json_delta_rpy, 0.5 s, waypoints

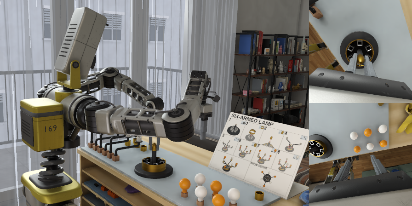R 389 -350 268, 0 0 -100, 3 -100 0, 60. L 427 -54 127, 12 13 -98, 75 -66 0, 20. Base. Camera -500 -1215 613, 61 77 -18, 79 -62 3

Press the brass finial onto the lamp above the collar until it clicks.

{"right": {"position": {"x": 1.4, "y": -0.3, "z": -0.9}, "rotation": {"roll": 0.0, "pitch": 0.1, "yaw": 0.3}}, "left": {"position": {"x": 1.0, "y": 0.6, "z": -4.1}, "rotation": {"roll": 0.1, "pitch": 0.3, "yaw": 0.4}, "grip": 0.00}, "base": {"forward": -0.4, "left": 0.0, "turn_left": 0.0}}
